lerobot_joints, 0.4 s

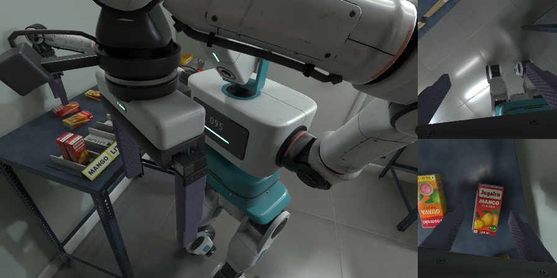R joints 120 74 -114 41 -89 100 -41, 376 -719 71, 0 0 -100, 11 -99 0, 73. L joints 154 22 -125 77 -34 102 -138, 412 157 313, 0 0 -100, 0 -100 0, 128. Torso joints 327. Base. Camera 502 343 573, -55 -57 -61, -75 66 6
{"right_j1.pos": 120.5, "right_j2.pos": 73.7, "right_j3.pos": -113.7, "right_j4.pos": 40.6, "right_j5.pos": -89.0, "right_j6.pos": 99.9, "right_j7.pos": -41.4, "right_grip.pos": 57, "left_j1.pos": 154.2, "left_j2.pos": 21.8, "left_j3.pos": -125.3, "left_j4.pos": 76.6, "left_j5.pos": -34.2, "left_j6.pos": 102.3, "left_j7.pos": -138.2, "left_grip.pos": 100, "t1.pos": 327.3, "forward.pos": 0.0, "left.pos": 0.0, "turn_left.pos": 0.0}

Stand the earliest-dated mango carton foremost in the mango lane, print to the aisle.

{"right_j1.pos": 116.7, "right_j2.pos": 75.1, "right_j3.pos": -113.6, "right_j4.pos": 42.7, "right_j5.pos": -87.2, "right_j6.pos": 96.4, "right_j7.pos": -40.2, "right_grip.pos": 57, "left_j1.pos": 154.2, "left_j2.pos": 21.8, "left_j3.pos": -125.3, "left_j4.pos": 76.5, "left_j5.pos": -34.2, "left_j6.pos": 102.4, "left_j7.pos": -138.2, "left_grip.pos": 100, "t1.pos": 327.3, "forward.pos": 0.2, "left.pos": 0.0, "turn_left.pos": 0.0}
